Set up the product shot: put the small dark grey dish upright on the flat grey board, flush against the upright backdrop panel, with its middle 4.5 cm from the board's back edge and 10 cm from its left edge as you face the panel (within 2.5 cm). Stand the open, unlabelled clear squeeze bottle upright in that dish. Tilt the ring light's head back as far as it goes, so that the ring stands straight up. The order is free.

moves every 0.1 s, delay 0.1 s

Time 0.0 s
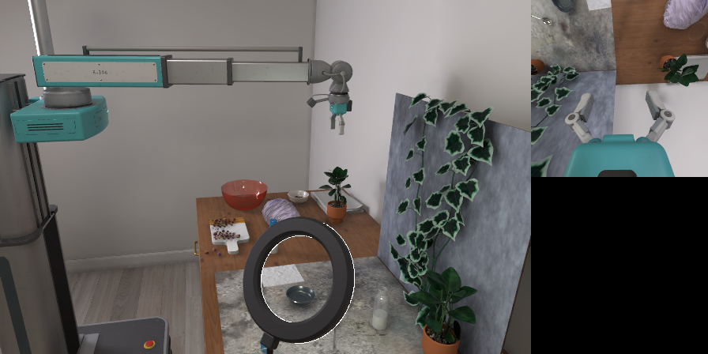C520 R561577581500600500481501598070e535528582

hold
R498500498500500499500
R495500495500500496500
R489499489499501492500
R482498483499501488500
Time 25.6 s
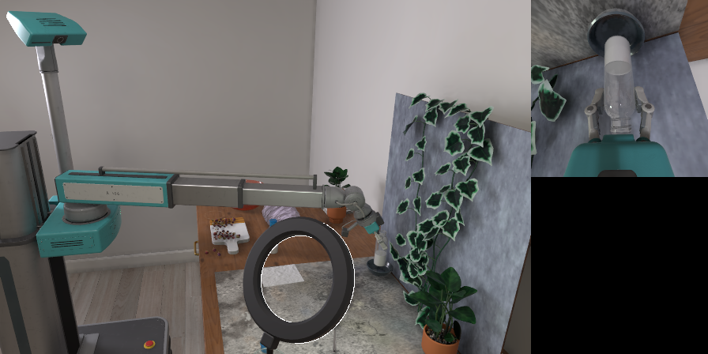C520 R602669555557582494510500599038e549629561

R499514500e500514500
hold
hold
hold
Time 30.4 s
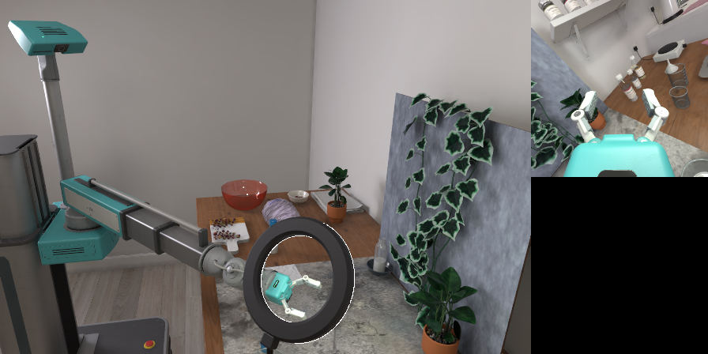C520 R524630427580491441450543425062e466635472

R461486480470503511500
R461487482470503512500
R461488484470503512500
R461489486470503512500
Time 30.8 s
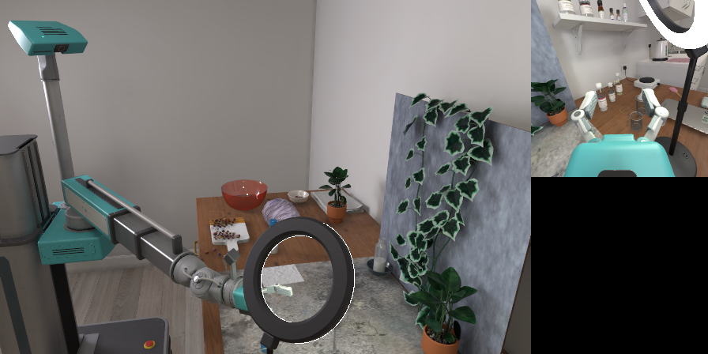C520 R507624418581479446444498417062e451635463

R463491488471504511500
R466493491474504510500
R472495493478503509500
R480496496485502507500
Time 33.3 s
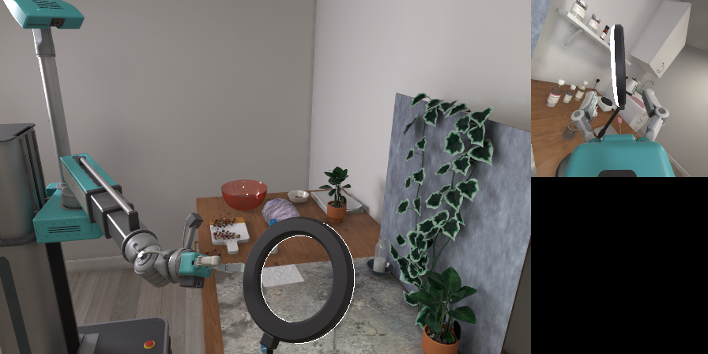C520 R485599411584469456446442439062e430614454

R508500493
R515500487
R520499483500501500483
R522500481
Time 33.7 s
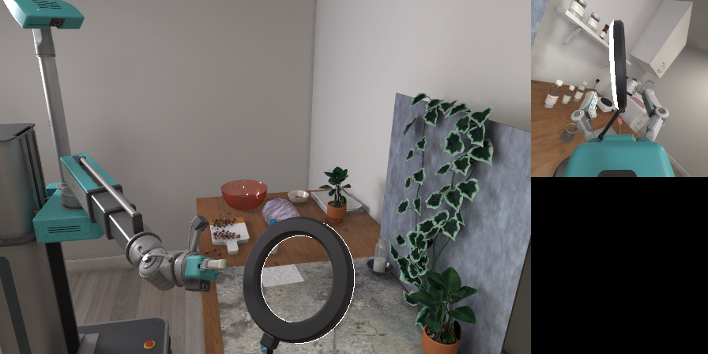C520 R490599407584469456446442439062e433614451

R519500483501500500478
R512500488
R507499494
R503499498
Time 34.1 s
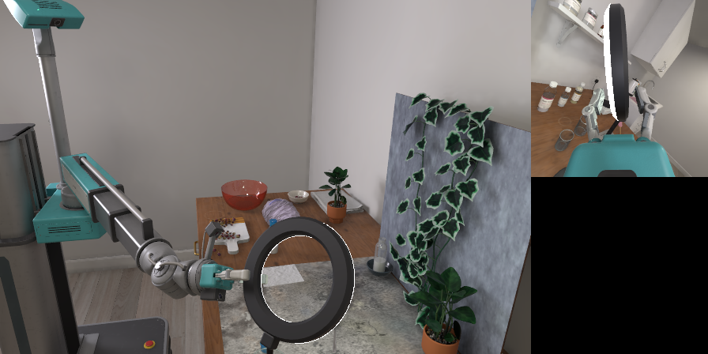C520 R497599401584469455446442439040e441614444

hold
R500500500500500500460
hold
hold
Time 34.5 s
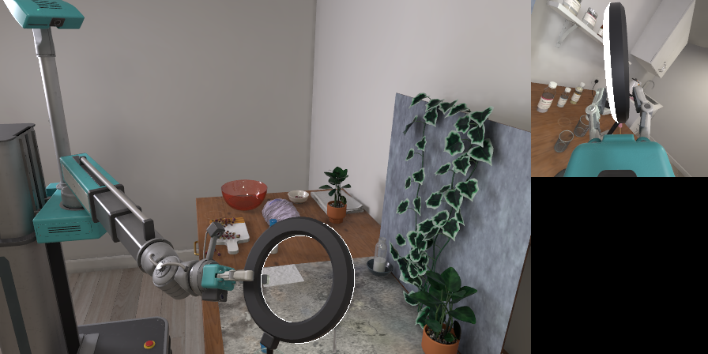C520 R497599401584469455446442439034e442614443

hold
hold
hold
hold
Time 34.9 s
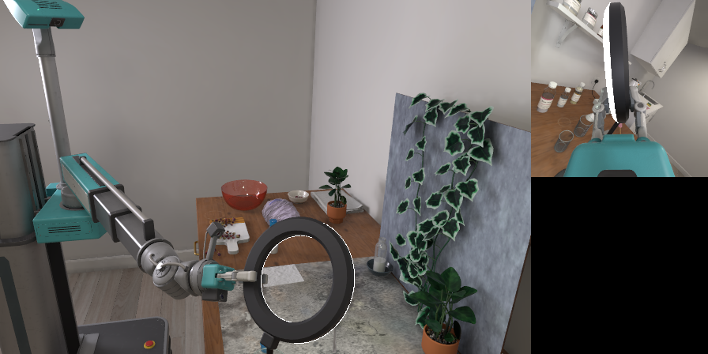C520 R497599401584469455446442439023e442614443

R499499499501500499500
R498498498503500497500
R496496496507500494500
R495495495511500491500
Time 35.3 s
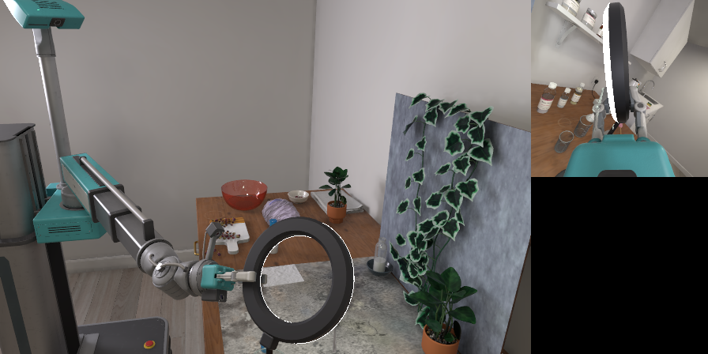C520 R497599400583468455445444438023e442614443

R495495494513500489500
R494495493513500489500
R494496493513500489500
R493496493514500488500
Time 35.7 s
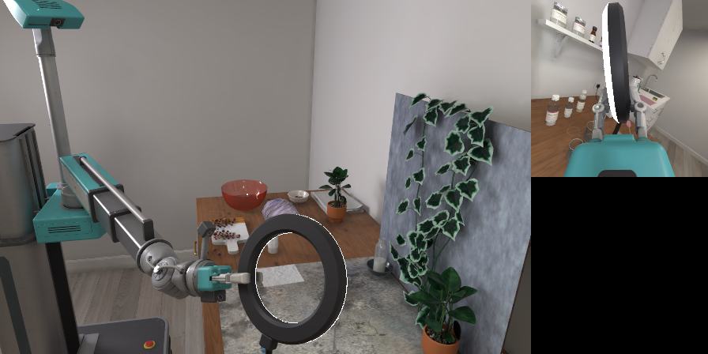C520 R495597398579465450439462431023e442614443

R494497493514500488500
R494498492513500488500
R493498492513500489500
R493499492513500489500
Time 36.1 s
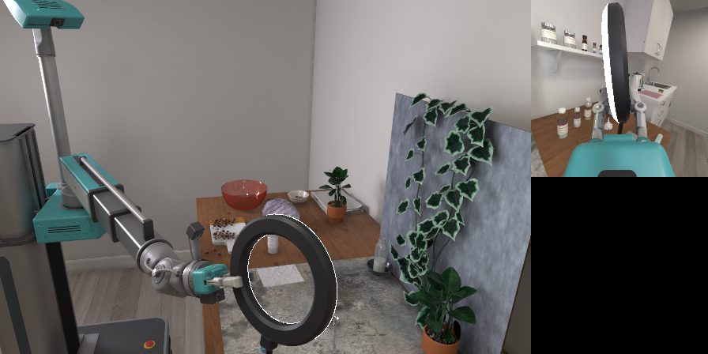C520 R492596395573462443435484426023e442614443

R494500493512500490500
R495500494511501491500
R496500495510501492500
R496501495509500493500
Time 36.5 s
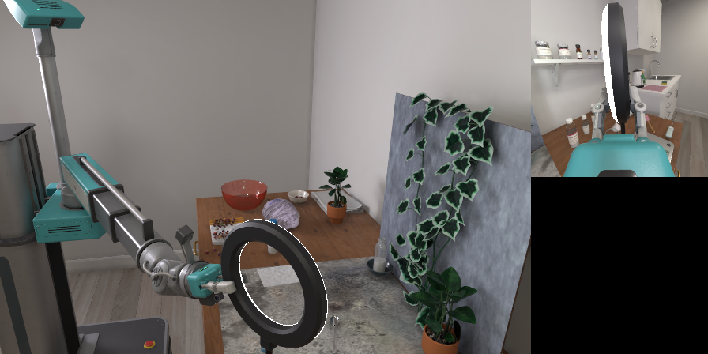C520 R489595392568462438433503425023e442614443

R496501496508500492500
R497502496508500492500
R498502496507500494500
R499502496506500495500
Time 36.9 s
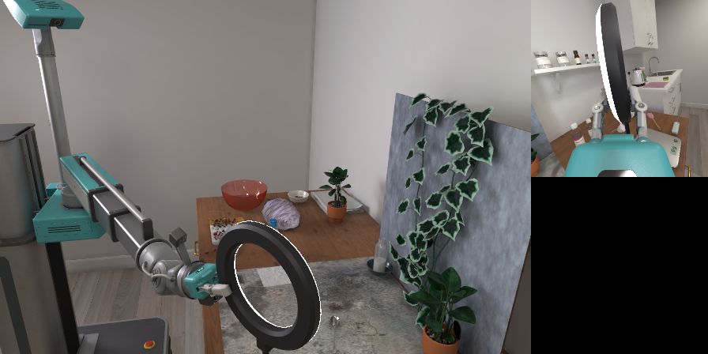C520 R488595391566462435434513426025e442614443

R500502497505501497500
hold
hold
hold
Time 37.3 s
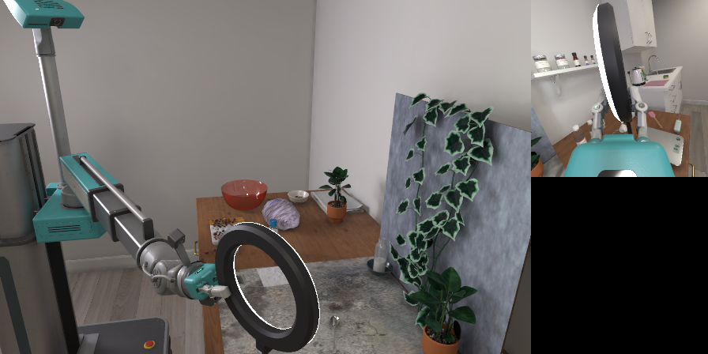C520 R488595390565462434434516426025e442614443

R502502501499500501500
R504501503496500504524
R503501503496500504500
hold
hold
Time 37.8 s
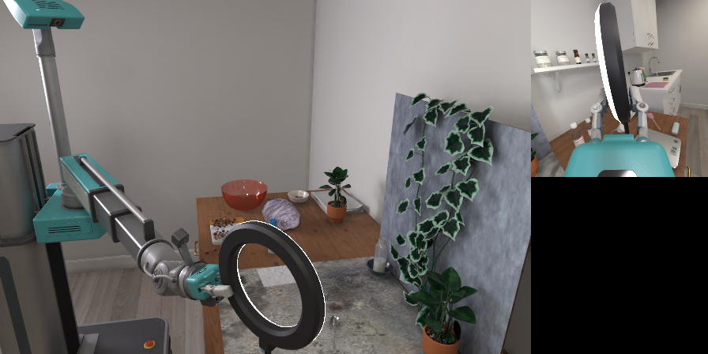C520 R489596391566462436434510426030e442614443

hold
hold
hold
R495500505
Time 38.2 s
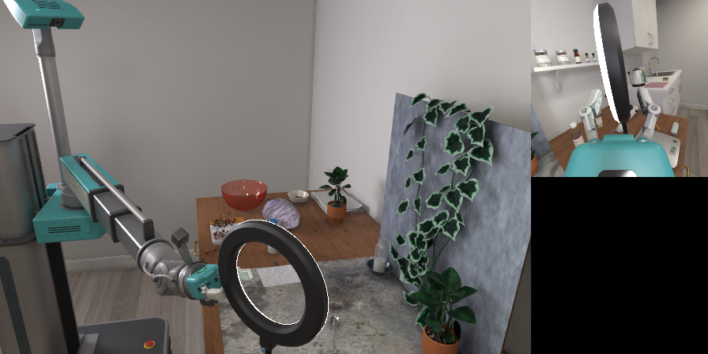C520 R489595391566462436434510426049e442614443

R488500511500500500511
R477499520
R470499527500500500517
R465499531
